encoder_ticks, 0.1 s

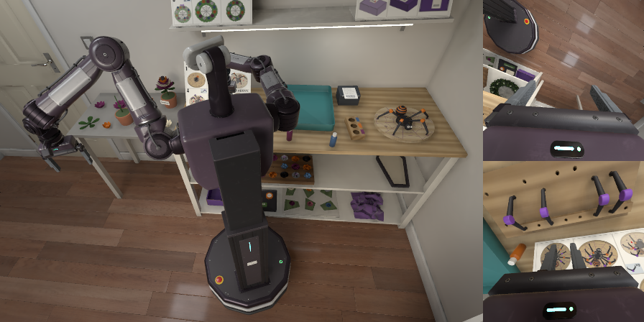R joints 95 6 -108 44 -77 7 156, 666 -111 139, 16 -8 -98, 44 90 0, 26. L joints 156 8 93 113 40 51 126, 192 591 318, 0 -1 -100, 0 100 -1, 110. Torso joints 730. Base. Camera -641 81 1031, 67 -12 -74, -25 -97 -7
3132,2115,822,2546,1171,2123,3817,26,3823,2134,3107,3333,2499,2629,3484,110,730,0,0,2048

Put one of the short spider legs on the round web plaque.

3132,2119,823,2549,1173,2123,3817,26,3823,2129,3107,3337,2500,2629,3484,110,730,-10,37,2080
